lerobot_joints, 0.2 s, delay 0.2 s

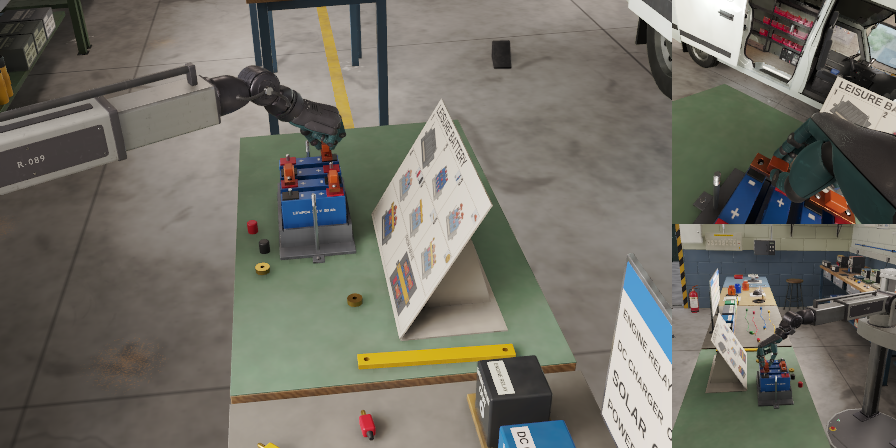R joints -4 90 167 -5 -45 34, 843 65 165, 20 26 -95, 92 -38 9, 10, tips 15 34 122, 23 59 122, 8 59 123, -8 28 64, -17 31 56. Torso joints 701. Base. Camera 160 -1337 949, 38 76 -54, 88 -47 -5
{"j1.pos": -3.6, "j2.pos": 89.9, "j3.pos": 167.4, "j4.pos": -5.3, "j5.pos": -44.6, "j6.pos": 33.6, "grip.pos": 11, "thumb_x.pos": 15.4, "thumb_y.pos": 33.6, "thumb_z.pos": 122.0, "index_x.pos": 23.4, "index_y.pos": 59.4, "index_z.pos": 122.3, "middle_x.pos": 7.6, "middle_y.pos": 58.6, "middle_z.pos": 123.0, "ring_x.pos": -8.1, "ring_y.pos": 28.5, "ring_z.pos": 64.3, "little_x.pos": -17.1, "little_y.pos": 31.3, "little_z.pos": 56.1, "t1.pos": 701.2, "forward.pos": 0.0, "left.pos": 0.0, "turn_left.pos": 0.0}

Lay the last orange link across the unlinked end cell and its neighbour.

{"j1.pos": -3.5, "j2.pos": 89.8, "j3.pos": 170.8, "j4.pos": -5.3, "j5.pos": -44.9, "j6.pos": 33.4, "grip.pos": 0, "thumb_x.pos": 17.8, "thumb_y.pos": 58.7, "thumb_z.pos": 110.9, "index_x.pos": 21.9, "index_y.pos": 48.7, "index_z.pos": 119.3, "middle_x.pos": 5.6, "middle_y.pos": 44.8, "middle_z.pos": 116.1, "ring_x.pos": -8.2, "ring_y.pos": 28.6, "ring_z.pos": 62.8, "little_x.pos": -16.7, "little_y.pos": 31.3, "little_z.pos": 56.8, "t1.pos": 701.2, "forward.pos": 0.1, "left.pos": 0.0, "turn_left.pos": 0.0}
